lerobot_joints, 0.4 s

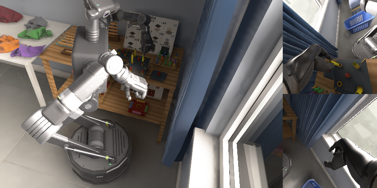R joints 80 121 -23 141 123 -82 28, 206 -336 1129, 0 0 -100, 100 9 0, 23, tips 15 20 125, 15 73 125, 7 44 74, -10 40 66, -22 39 59. L joints 57 79 -44 124 114 -72 -41, 332 253 954, 0 0 -100, -14 99 0, 1, tips 15 -36 125, 16 -58 126, 7 -45 64, -10 -42 57, -22 -41 52. Torso joints 249. Base. Camera 105 -950 1757, 14 70 -70, 99 -12 8
{"right_j1.pos": 80.1, "right_j2.pos": 121.1, "right_j3.pos": -22.7, "right_j4.pos": 140.7, "right_j5.pos": 122.6, "right_j6.pos": -82.1, "right_j7.pos": 28.3, "right_grip.pos": 24, "right_thumb_x.pos": 14.7, "right_thumb_y.pos": 20.1, "right_thumb_z.pos": 124.8, "right_index_x.pos": 15.2, "right_index_y.pos": 73.3, "right_index_z.pos": 125.5, "right_middle_x.pos": 6.6, "right_middle_y.pos": 43.6, "right_middle_z.pos": 74.0, "right_ring_x.pos": -10.2, "right_ring_y.pos": 40.1, "right_ring_z.pos": 65.7, "right_little_x.pos": -21.6, "right_little_y.pos": 39.2, "right_little_z.pos": 59.3, "left_j1.pos": 56.9, "left_j2.pos": 79.4, "left_j3.pos": -44.1, "left_j4.pos": 124.2, "left_j5.pos": 113.5, "left_j6.pos": -72.4, "left_j7.pos": -41.4, "left_grip.pos": 1, "left_thumb_x.pos": 15.0, "left_thumb_y.pos": -35.7, "left_thumb_z.pos": 124.8, "left_index_x.pos": 15.7, "left_index_y.pos": -57.9, "left_index_z.pos": 125.8, "left_middle_x.pos": 6.6, "left_middle_y.pos": -44.5, "left_middle_z.pos": 64.3, "left_ring_x.pos": -9.8, "left_ring_y.pos": -42.0, "left_ring_z.pos": 57.4, "left_little_x.pos": -21.8, "left_little_y.pos": -41.5, "left_little_z.pos": 51.9, "t1.pos": 248.7, "forward.pos": 0.0, "left.pos": 0.0, "turn_left.pos": 0.0}

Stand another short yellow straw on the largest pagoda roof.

{"right_j1.pos": 80.2, "right_j2.pos": 121.1, "right_j3.pos": -22.8, "right_j4.pos": 140.7, "right_j5.pos": 122.6, "right_j6.pos": -82.1, "right_j7.pos": 28.3, "right_grip.pos": 24, "right_thumb_x.pos": 14.6, "right_thumb_y.pos": 20.2, "right_thumb_z.pos": 124.8, "right_index_x.pos": 15.1, "right_index_y.pos": 73.7, "right_index_z.pos": 125.4, "right_middle_x.pos": 6.6, "right_middle_y.pos": 43.6, "right_middle_z.pos": 74.1, "right_ring_x.pos": -10.3, "right_ring_y.pos": 40.0, "right_ring_z.pos": 65.7, "right_little_x.pos": -21.3, "right_little_y.pos": 39.2, "right_little_z.pos": 59.3, "left_j1.pos": 56.5, "left_j2.pos": 79.2, "left_j3.pos": -44.2, "left_j4.pos": 124.0, "left_j5.pos": 113.3, "left_j6.pos": -72.0, "left_j7.pos": -41.7, "left_grip.pos": 0, "left_thumb_x.pos": 16.0, "left_thumb_y.pos": -44.3, "left_thumb_z.pos": 122.4, "left_index_x.pos": 16.7, "left_index_y.pos": -49.9, "left_index_z.pos": 123.1, "left_middle_x.pos": 6.6, "left_middle_y.pos": -44.5, "left_middle_z.pos": 64.1, "left_ring_x.pos": -9.9, "left_ring_y.pos": -42.2, "left_ring_z.pos": 57.3, "left_little_x.pos": -21.1, "left_little_y.pos": -40.7, "left_little_z.pos": 52.5, "t1.pos": 248.7, "forward.pos": 0.0, "left.pos": 0.0, "turn_left.pos": 0.0}
